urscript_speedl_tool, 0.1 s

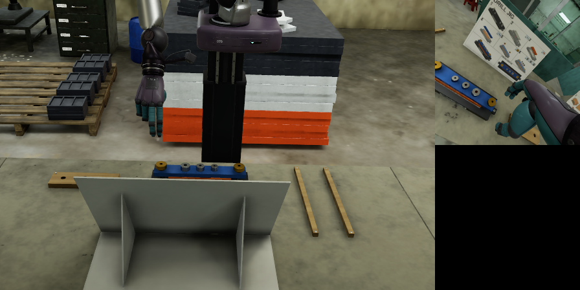R -144 599 1152, 0 100 0, 1 0 -100, 62, tips 15 8 124, 23 86 126, 6 86 126, -10 40 66, -21 40 59. Base. Camera 771, 2 49 87, 100 -4 0

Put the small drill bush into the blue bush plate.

halt
